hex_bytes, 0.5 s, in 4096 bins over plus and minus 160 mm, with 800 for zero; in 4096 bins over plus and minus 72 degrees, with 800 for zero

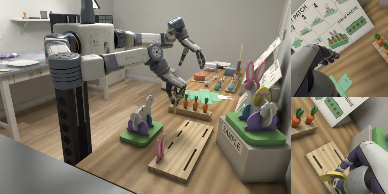R 133 335 838, 1 100 0, 100 -1 -4, 0, tips 15 38 124, 17 54 125, 6 44 63, -10 42 57, -22 42 51. L 247 242 1130, 0 100 0, -88 0 47, 96, tips 15 12 123, 21 -106 124, 4 -106 125, -13 -107 122, -28 -104 102. Camera 471, 1 36 93, 100 -3 0

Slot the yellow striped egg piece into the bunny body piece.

6B43E952A7E581E400FFF8008008008008008008008008008008008008008008007FF801800800800800000800800800800800800800800800800800800800800800
